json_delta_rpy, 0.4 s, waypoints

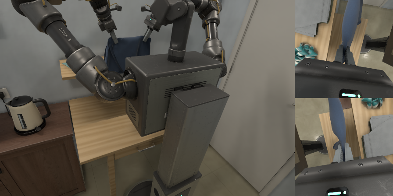R 438 -60 1407, 13 41 -90, 99 -1 14, 8. L 439 116 1405, 12 -40 -91, -99 1 -14, 9. Base. Camera -426 388 1623, 73 -42 -54, -46 -88 7

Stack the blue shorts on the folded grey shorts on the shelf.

{"right": {"position": {"x": 119.1, "y": -86.3, "z": 75.5}, "rotation": {"roll": -0.4, "pitch": -5.6, "yaw": 0.0}, "grip": 0.04}, "left": {"position": {"x": 118.7, "y": -85.9, "z": 74.7}, "rotation": {"roll": 0.0, "pitch": -5.9, "yaw": 0.4}, "grip": 0.05}}
